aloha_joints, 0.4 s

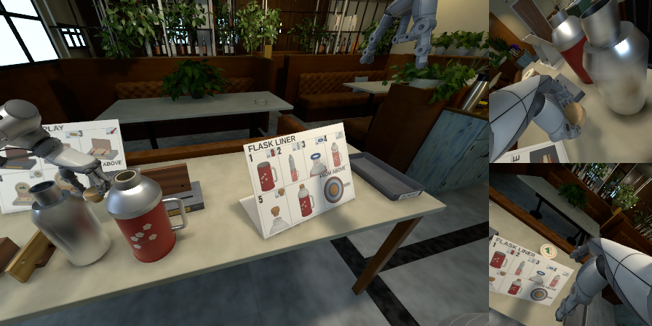R joints 103 99 -51 107 103 -98 37, 500 -443 489, 0 0 -100, 100 0 0, 104, tips 9 -10 133, 26 112 135, 7 113 135, -10 44 71. L joints 69 59 -46 71 117 -95 -72, 682 328 127, 0 -1 -100, 21 98 -1, 42, tips 14 -21 134, 27 -79 136, 7 -79 135, -12 -47 60. Torso joints 619. Base. Camera 141 -23 518, 81 -21 -55, -25 -97 0
[1.206, 1.024, -0.797, 1.234, 2.047, -1.664, -1.256, 0.41, 0.014, -0.021, 0.134, 0.027, -0.079, 0.136, 0.007, -0.079, 0.135, -0.012, -0.047, 0.060, 1.796, 1.722, -0.891, 1.860, 1.798, -1.716, 0.645, 1.00, 0.009, -0.010, 0.133, 0.026, 0.112, 0.135, 0.007, 0.113, 0.135, -0.010, 0.044, 0.071, 0.619, 0.000, 0.000, 0.000]

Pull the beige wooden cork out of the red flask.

[1.149, 0.954, -0.812, 1.110, 1.985, -1.711, -1.477, 0.26, 0.015, -0.042, 0.130, 0.024, -0.068, 0.133, 0.006, -0.069, 0.132, -0.011, -0.046, 0.060, 1.797, 1.721, -0.891, 1.859, 1.799, -1.718, 0.645, 1.00, 0.009, -0.010, 0.133, 0.026, 0.112, 0.135, 0.007, 0.113, 0.135, -0.010, 0.044, 0.071, 0.619, 0.000, 0.000, 0.000]
